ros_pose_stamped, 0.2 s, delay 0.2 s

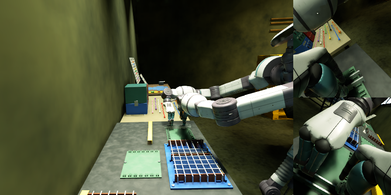R 733 -356 46, 0 8 -100, 0 100 8, 1, tips 21 42 154, 24 74 155, 9 54 93. L 633 -358 47, 0 -7 -100, 1 100 -7, 1, tips 21 -43 154, 24 -73 154, 8 -54 93. Base. Camera 869 1078 558, 3 -98 -20, -100 -3 -4
right_pose: {position: {x: 0.7332, y: -0.3563, z: 0.0460}, orientation: {x: 0.001, y: 0.999, z: 0.040, w: 0.000}}
right_gripper: {position: 0.0013}
right_thumb: {thumb_x: 0.0212, thumb_y: 0.0424, thumb_z: 0.1536}
right_index: {index_x: 0.0238, index_y: 0.0738, index_z: 0.1551}
right_middle: {middle_x: 0.0089, middle_y: 0.0545, middle_z: 0.0930}
left_pose: {position: {x: 0.6330, y: -0.3581, z: 0.0468}, orientation: {x: -0.006, y: -0.999, z: 0.034, w: 0.001}}
left_gripper: {position: 0.0005}
left_thumb: {thumb_x: 0.0215, thumb_y: -0.0426, thumb_z: 0.1536}
left_index: {index_x: 0.0243, index_y: -0.0730, index_z: 0.1545}
left_middle: {middle_x: 0.0080, middle_y: -0.0540, middle_z: 0.0927}
base: {forward: 0.0000, left: 0.0000, turn_left: 0.000}

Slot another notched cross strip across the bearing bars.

right_pose: {position: {x: 0.7332, y: -0.3553, z: 0.0197}, orientation: {x: 0.001, y: 0.999, z: 0.036, w: 0.001}}
right_gripper: {position: 0.0008}
right_thumb: {thumb_x: 0.0214, thumb_y: 0.0428, thumb_z: 0.1532}
right_index: {index_x: 0.0235, index_y: 0.0738, index_z: 0.1550}
right_middle: {middle_x: 0.0089, middle_y: 0.0545, middle_z: 0.0926}
left_pose: {position: {x: 0.6334, y: -0.3565, z: 0.0211}, orientation: {x: -0.006, y: -0.999, z: 0.038, w: -0.002}}
left_gripper: {position: 0.0000}
left_thumb: {thumb_x: 0.0216, thumb_y: -0.0425, thumb_z: 0.1537}
left_index: {index_x: 0.0238, index_y: -0.0722, index_z: 0.1545}
left_middle: {middle_x: 0.0080, middle_y: -0.0540, middle_z: 0.0928}
base: {forward: 0.0001, left: 0.0002, turn_left: 0.000}
